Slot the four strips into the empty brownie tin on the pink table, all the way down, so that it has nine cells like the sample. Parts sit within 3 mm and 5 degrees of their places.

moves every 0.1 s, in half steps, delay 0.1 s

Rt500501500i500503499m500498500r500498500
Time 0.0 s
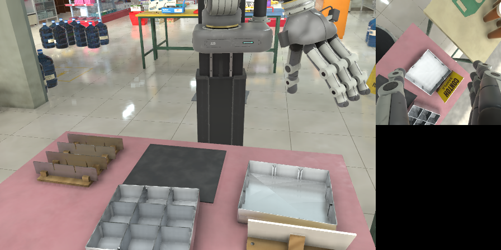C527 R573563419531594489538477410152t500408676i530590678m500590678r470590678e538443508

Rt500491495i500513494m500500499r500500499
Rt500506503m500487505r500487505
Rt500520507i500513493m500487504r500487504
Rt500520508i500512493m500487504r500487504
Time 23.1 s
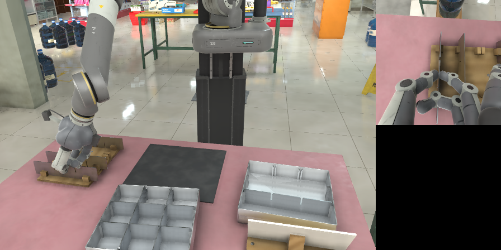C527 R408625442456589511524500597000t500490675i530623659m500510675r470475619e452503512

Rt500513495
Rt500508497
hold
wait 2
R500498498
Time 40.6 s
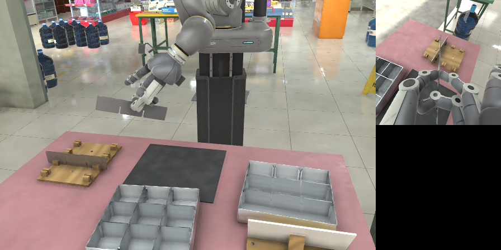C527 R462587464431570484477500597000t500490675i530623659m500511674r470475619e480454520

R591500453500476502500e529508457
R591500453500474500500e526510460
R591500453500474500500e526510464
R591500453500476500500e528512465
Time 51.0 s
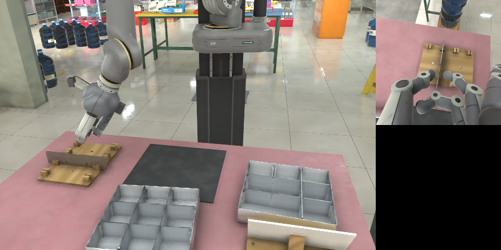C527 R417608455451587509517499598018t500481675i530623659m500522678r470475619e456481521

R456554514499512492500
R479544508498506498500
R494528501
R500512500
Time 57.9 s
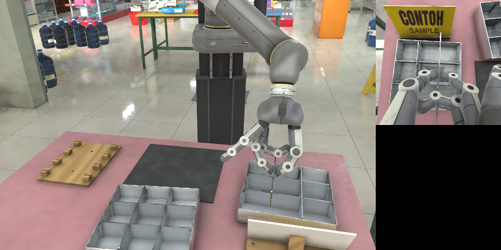C527 R551612414487589457404500530000t500490675i530623659m500510674r470474619e492489481

hold
hold
R498502500504500498500
R496506498512500497500
R498508498515500495500
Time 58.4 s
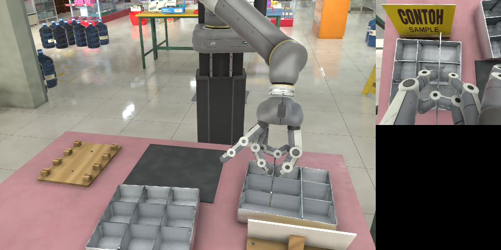C527 R551613414488591460405500530000t500490675i530623659m500510674r470474619e492490481

R500508498
R500510500
R500510500
R500510498
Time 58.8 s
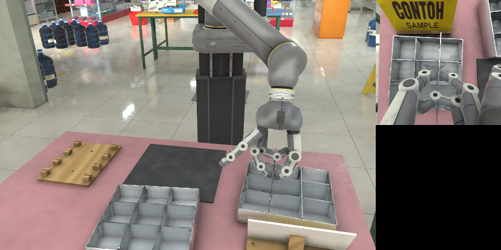C527 R551615414489592463404500530000t500490675i530623659m500510674r470474619e491492481

R498510498
R498510500
R500508500496500502500
R502508502494500503500
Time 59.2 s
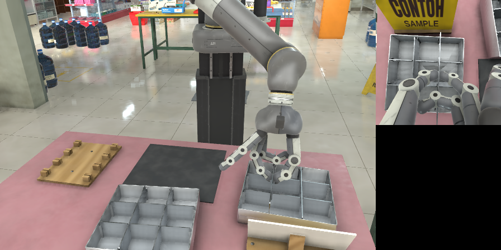C527 R551617413489592462405500530000t500490675i530623659m500510674r470474619e492493480

R502510502494500501500
R500512502496500502500
R498510502
R500510502498500502500e496512498
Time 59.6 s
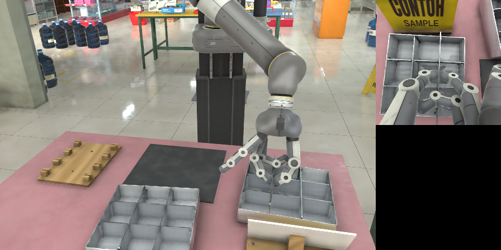C527 R551620414487591460405500530000t500490675i530623659m500510674r470474619e493495479

R502510502496500502500
R502510502
R502510502498500500500
R500510502
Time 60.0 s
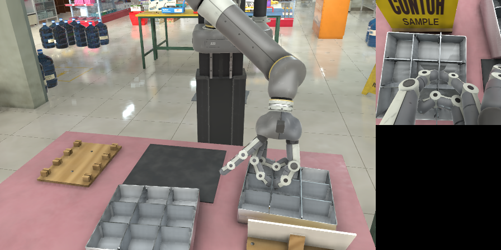C527 R551622414487590458405500530000t500490675i530623659m500510674r470474619e493497478

R500510500
R500510500
R500512502
R500510502
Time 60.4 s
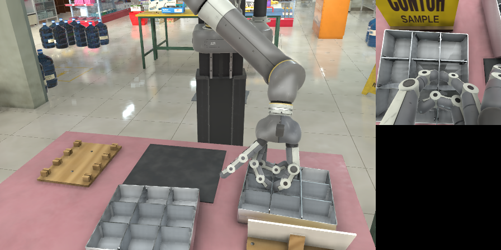C527 R551625414487590458405500530000t500490675i530623659m500510674r470474619e493499477

R500510500
R500508500
R498506500
hold
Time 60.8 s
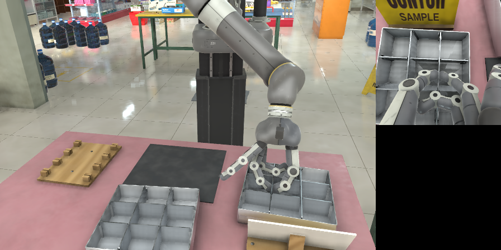C527 R551626414487590458405500530000t500490675i530623659m500510674r470474619e493500477

Rr500501501
hold
Rt500491501m500506500r500502502
Rm500505499
R500506500m500505499r500502503
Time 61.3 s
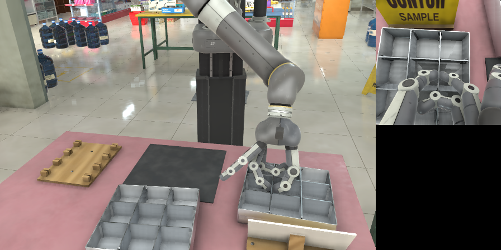C527 R551626414487590458405500530005t500485675i530623659m500513673r470475618e493500477

Rt500496500m500507500r500501505
Rm500509502
Rm500508502r500501505
Rr500501505
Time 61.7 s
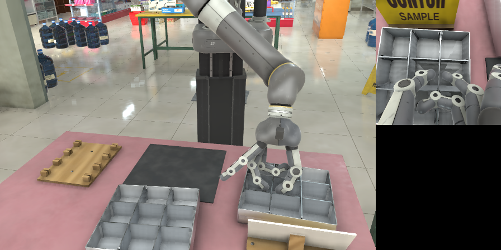C527 R551626414487590458405500530019t500480678i530623659m500522674r470475619e493500477

hold
Rr500500504
Rr500501502
Rr500501501
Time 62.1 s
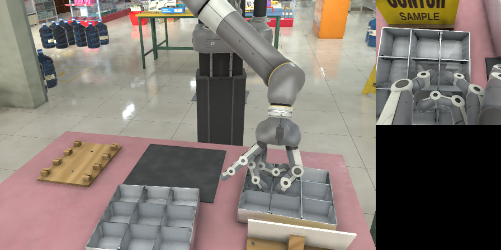C527 R551626414487590458405500530019t500481675i530623659m500523675r470474620e493500477

Rr500502500
hold
R498502500
R498490500r500502503
R500472500r500502504
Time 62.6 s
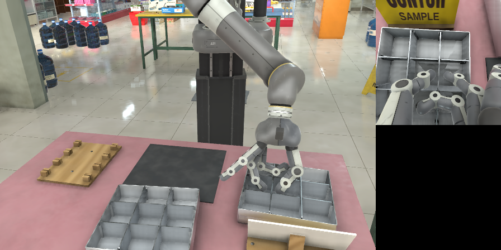C527 R551626414487590458405500530019t500481675i530623659m500523675r470475618e493499477

R500450500m500500501r500500502e495466514
R500444502m500499502r500499499e492462517
R500464502
Rm500499502
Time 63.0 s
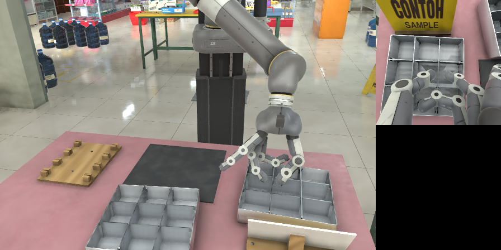C527 R551616414487590457405500530019t500481675i530623659m500523676r470476620e492492480

hold
hold
R498494500498498500500t500491501i500465519m500514500r500518534
R498486500494494501500t500475500i500426519m500519500r500559556
